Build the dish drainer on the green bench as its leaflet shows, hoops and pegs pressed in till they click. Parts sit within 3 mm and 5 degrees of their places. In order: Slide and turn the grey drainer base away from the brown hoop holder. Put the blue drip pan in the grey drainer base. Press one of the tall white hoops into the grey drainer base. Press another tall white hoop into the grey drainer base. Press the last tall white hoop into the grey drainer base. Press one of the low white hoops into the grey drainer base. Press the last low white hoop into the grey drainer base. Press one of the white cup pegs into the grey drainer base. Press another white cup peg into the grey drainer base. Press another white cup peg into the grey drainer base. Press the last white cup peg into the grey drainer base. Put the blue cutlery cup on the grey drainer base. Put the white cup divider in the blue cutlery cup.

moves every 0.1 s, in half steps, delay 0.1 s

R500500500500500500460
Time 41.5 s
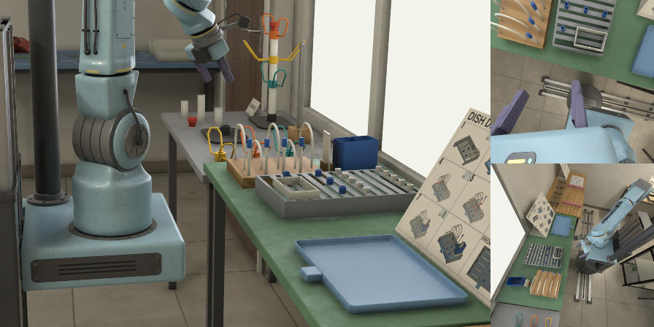C514 R495559699545587521561488421072e442473626

R507506502503508501500
R519516506508520504500
R531526510515532505500
R541532513519546506500
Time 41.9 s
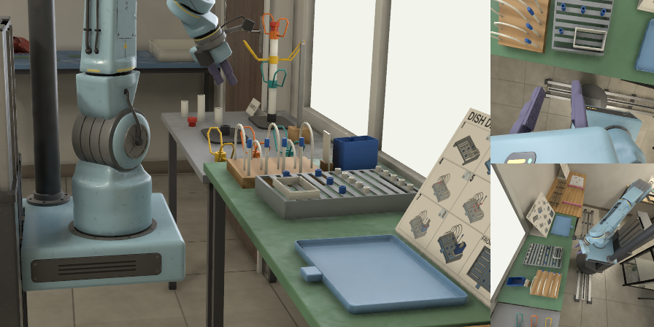C514 R497561700545587520555491417044e443473628

R543536514522554507500
R543536512524556508500
R540532509524556508500
R538530510524558508500
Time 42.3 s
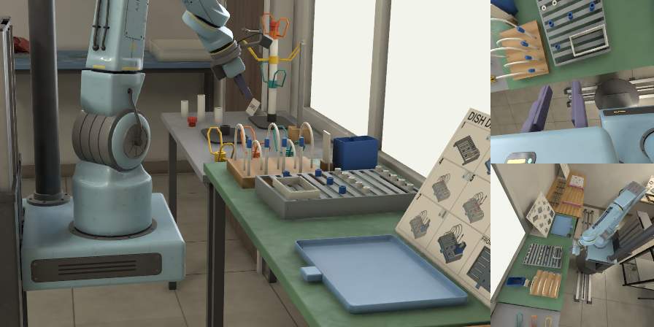C514 R507569702547587516515510402032e451474638

R536530512524558508500
R534530511524558508500
R533528509524558508500
R531526510524558508500
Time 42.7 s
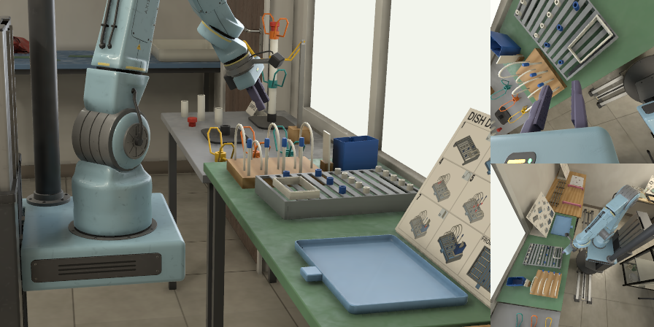C514 R515576705548587511471527408032e457477647

R531526508524556508500
R531526508524556506500
R531528510524558508500
R529528510524558508500
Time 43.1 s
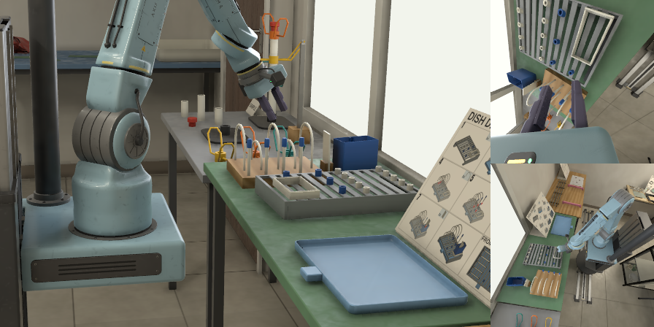C514 R522581706547588506434539436032e462480655

R531526508524558508500
R529526509524556508500
R531526510524556508500
R531526510524558508500
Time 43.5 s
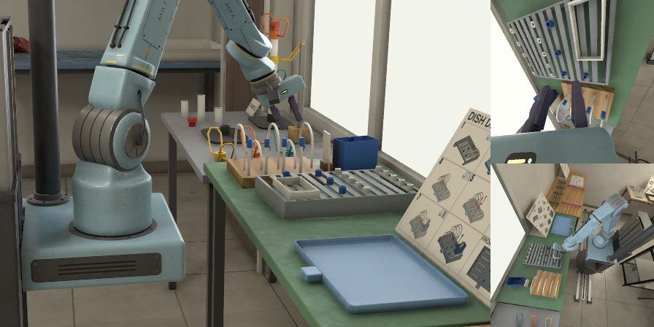C514 R529588708543590504412543478032e467484662

R529526510522558509500
R529528510522558509500
R531528510524556508500
R533528509524556508500
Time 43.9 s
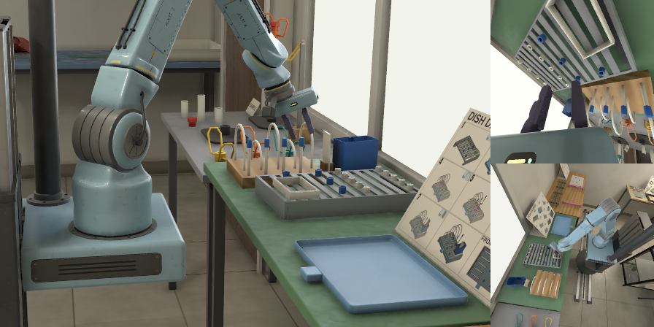C514 R535593711538592502410537525032e473489668

R534530511524556508500
R535532513524556508500
R536532512524558508500
R539532513522558509500
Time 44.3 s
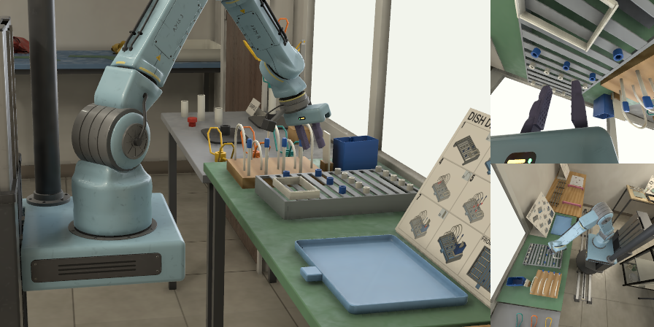C514 R542599713534594504426525562032e480495673

R540534515522556509500
R542536515522554509500
R536532512519544506500
R529524510514530503500
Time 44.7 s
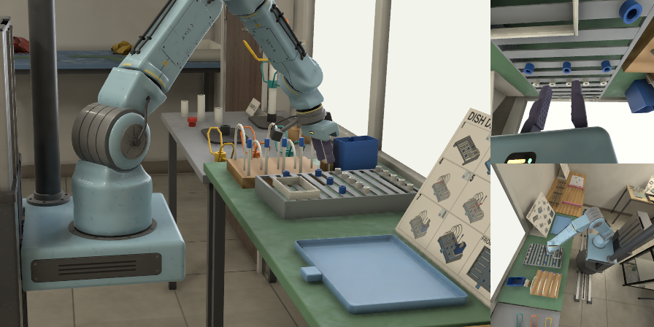C514 R551607716530595506458507591032e487503678

R517514506510518503500
R507506502
hold
hold
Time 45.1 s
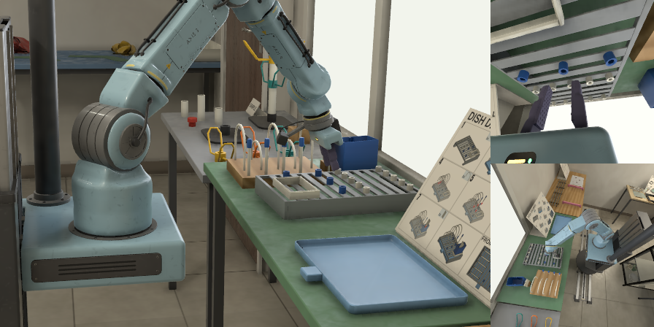C514 R555610717530595509473500596032e491506679

R500504500
R501520497
R502540495
R504546494
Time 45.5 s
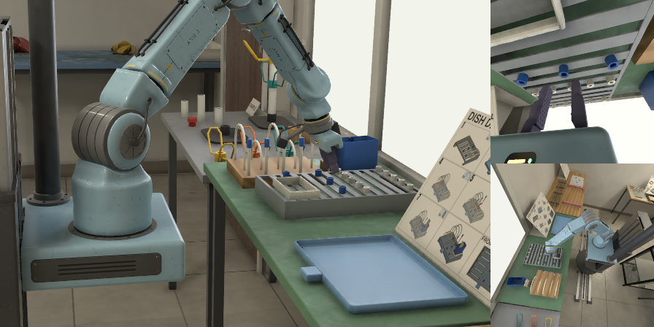C514 R555613717530595509472500596032e492507679

R502538495
R500522496
hold
hold
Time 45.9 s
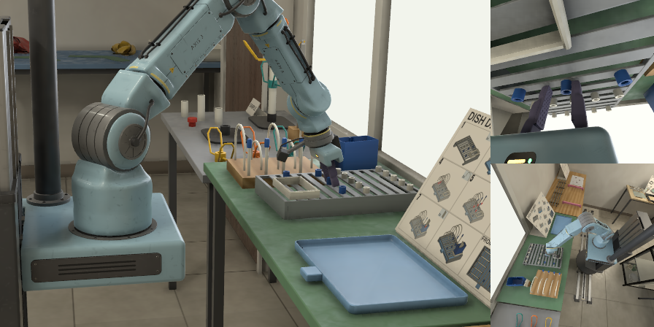C514 R556620716530595509472500596032e495511681

R501500497500502500468
hold
hold
hold
